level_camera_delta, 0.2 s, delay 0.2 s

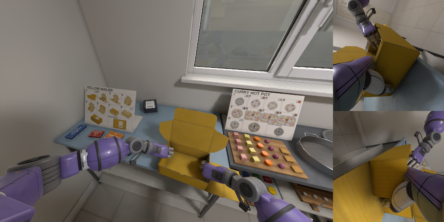R 212 591 288, 13 71 69, -98 0 19, 0, tips 16 39 123, 22 51 126, 5 51 124, -12 50 122. L -10 587 374, 21 81 54, -95 5 30, 14, tips 15 -46 124, 21 -75 125, 4 -74 125, -13 -74 122. Base. Camera 1395, 0 60 80, 100 0 0

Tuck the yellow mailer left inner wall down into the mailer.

R499504500501499499500t502529485i497477488m500494497r500498499 L498516502497502490489t501490496i500498500m500500499r500500500 B500500500
